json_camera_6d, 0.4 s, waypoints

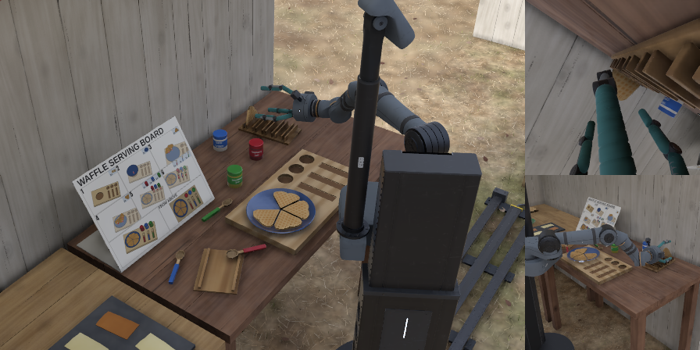R 3 -258 2605, -89 -11 43, 3 95 31, 106. Base. Camera 1468, 0 -79 -61
{"arm": {"position": [0.003, -0.258, 2.605], "rotation": [0.445, -0.287, 0.848, 0.033, 0.952, 0.305], "gripper": 0.106}, "base": [0.000, 0.000, 0.000]}

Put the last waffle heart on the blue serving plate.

{"arm": {"position": [-0.031, -0.251, 2.640], "rotation": [0.461, -0.305, 0.833, 0.026, 0.943, 0.331], "gripper": 0.106}, "base": [0.000, 0.000, 0.000]}
